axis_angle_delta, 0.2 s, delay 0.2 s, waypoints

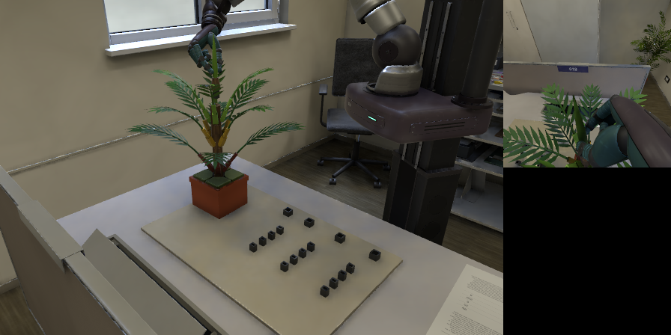R 496 -182 437, -24 57 -79, 93 36 -3, 3, tips 15 33 124, 16 57 125, 7 45 62, -10 42 56, -22 42 51. Base. Camera 666 879 673, -22 -86 -45, -97 25 -1

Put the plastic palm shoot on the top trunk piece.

position: 0.2 -0.4 -0.8; rotation: 0.71 -0.05 -0.70 5.0; gripper: 0.0; thumb: 0.1 1.1 -0.3; index: 0.2 -1.1 -0.4; middle: 0.0 0.0 0.0; ring: 0.0 -0.1 0.0; little: 0.0 0.0 0.0
base: 0.0 -0.1 -0.1
